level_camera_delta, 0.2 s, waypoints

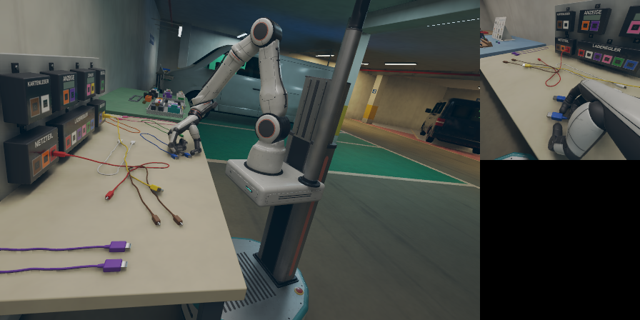R -157 362 1010, 33 85 -41, -78 0 -63, 13, tips 26 42 154, 25 91 156, 9 62 106, -14 57 94, -30 55 85. Base. Camera 1210, 6 31 95, 98 -18 0

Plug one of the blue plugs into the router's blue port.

R501504500500500500496t499506501i500496501m500500500r500500500l501500499 B500500500
